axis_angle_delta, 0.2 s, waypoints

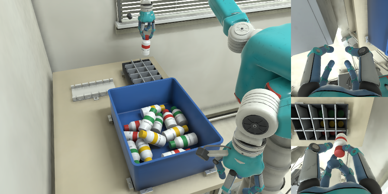R 230 -706 216, 0 0 -100, -84 -55 0, 1, tips 0 -31 123, 19 0 128, 0 -17 79, -18 0 127. L 482 123 201, -1 1 -100, 27 -96 -1, 43, tips 0 28 123, 28 0 123, 0 -28 123, -28 0 123. Base. Camera 818 296 693, -40 -69 -60, -86 50 -1

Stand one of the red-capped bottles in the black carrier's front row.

right position: -0.2 -0.3 -1.6; rotation: -0.87 0.22 -0.45 0.3; gripper: 0.1; thumb: 0.0 -0.1 0.0; index: -0.8 0.0 -0.3; middle: 0.0 0.0 0.0; ring: 0.7 0.0 -0.2
left position: 0.0 0.0 0.0; gripper: 4.2; thumb: 0.0 0.0 0.0; index: 0.0 0.0 0.0; middle: 0.0 0.0 0.0; ring: 0.0 0.0 0.0
base: 0.0 0.0 0.0
